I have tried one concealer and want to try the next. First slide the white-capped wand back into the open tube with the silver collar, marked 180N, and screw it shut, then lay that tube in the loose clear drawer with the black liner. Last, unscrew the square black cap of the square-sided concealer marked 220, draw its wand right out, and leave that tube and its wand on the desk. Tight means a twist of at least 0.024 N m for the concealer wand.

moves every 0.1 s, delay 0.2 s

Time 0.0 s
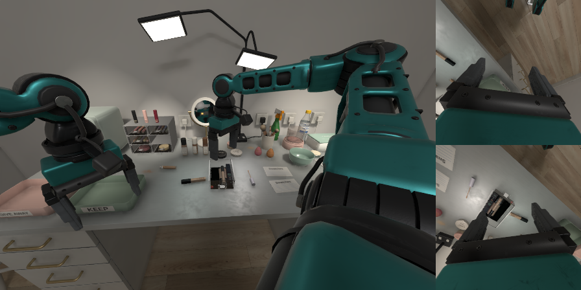C529 R507568360500600500434500425094e574504331 L445566303500600500434500425094e409514239

hold
R500503500 L500503500
R500509500e500509500 L500509500e500509500
R500517500e500518500 L500517500e500518500
R500523500e500522500 L500523500e500522500
R500526500e500522501 L500526500e499523500
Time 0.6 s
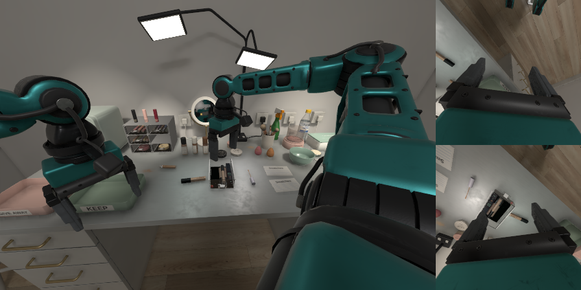C529 R507569360500600500434500425094e574504332 L445566303500600500434500425094e409515239

R500522500e500520501 L500522500e499521500
R500517500e500518500 L500518500e500518500
R500517500e500518500 L500517500e500518500
R500516500e500517499 L500515500e500517500
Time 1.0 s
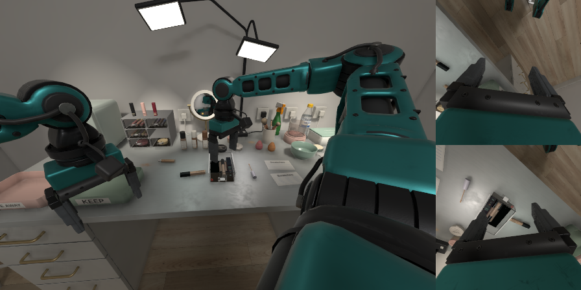C529 R507570360500600500434500425094e574504332 L445568303500600500434500425094e408515239

R500509500e500513499 L500509500e501512499
hold
hold
hold
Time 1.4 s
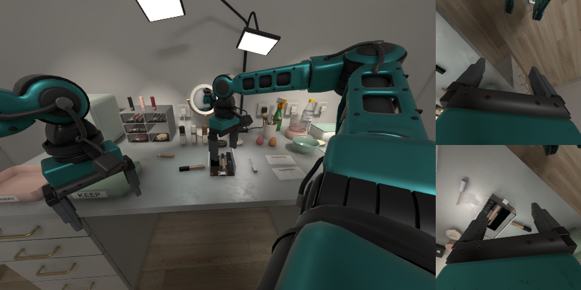C529 R507568360500600500434500425094e574504331 L445566303500600500434500425094e409514239

hold
hold
hold
R501500502500502501500
R503499505500506501500
